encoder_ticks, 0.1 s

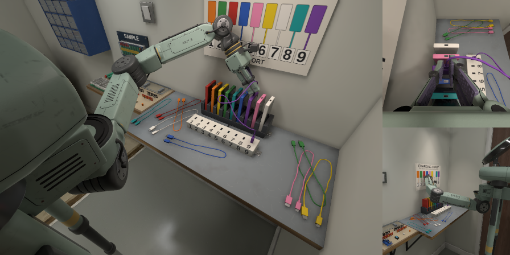R joints -42 100 75 82 -127 -79 -133, 792 -146 190, 1 -64 -77, -100 -1 0, 12. Torso joints 585. Base. Camera 168 -330 534, 58 47 -66, 60 -80 -4
1565,3181,2899,2976,605,1154,530,12,585,0,0,2048

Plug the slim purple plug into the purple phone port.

1565,3183,2900,2979,609,1154,528,27,585,0,0,2048
